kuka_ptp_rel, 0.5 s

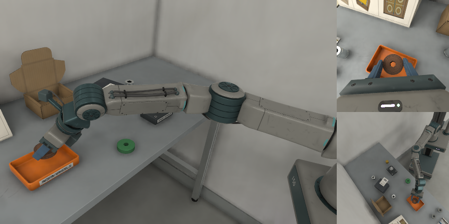R joints 16 89 92 50 -111 60 -145, 883 103 68, 61 5 -79, 7 -100 -1, 57. Torso joints 525. Camera 484 561 575, 13 -83 -54, -97 -23 12

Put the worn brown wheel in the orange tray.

PTP_REL {A1 -0.96, A2 1.93, A3 -2.22, A4 -1.08, A5 -0.63, A6 -2.81, A7 1.11}
GRIP(47.0)
